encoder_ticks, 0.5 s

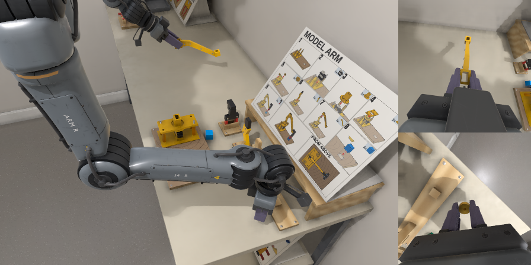R joints 2 0 12 84 -5 -85 -150, 433 -324 52, 1 0 -100, -61 -79 -1, 25. L joints 56 82 -123 115 28 -25 75, 393 398 179, 74 -9 -67, -12 -99 0, 22. Torso joints 594. Base. Camera 140 -680 793, 21 67 -71, 95 -30 1
2068,2054,2186,3002,1992,1076,345,25,2681,2977,653,3351,2362,1764,2906,22,594,0,0,2048

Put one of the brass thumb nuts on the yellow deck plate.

2016,2046,2052,3135,2058,994,495,0,2681,2977,653,3352,2364,1764,2905,0,594,0,0,2048
